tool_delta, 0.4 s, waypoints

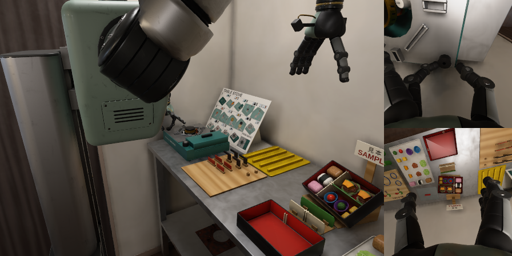R 334 97 671, 0 100 0, -34 0 94, 126, tips 0 -75 145, 23 74 147, 0 74 147, -23 74 147. L -159 491 1367, -1 98 18, -89 7 -45, 33, tips 0 25 145, 23 -103 129, 0 -26 147, -23 -101 130. Base. Camera 1432, -1 34 94, 100 3 0

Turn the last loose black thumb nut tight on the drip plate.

R498499501500500500500i500500500m500500500r500500500 L525477498499500498499t500501500i500501501m500502499r500499499 B500500500
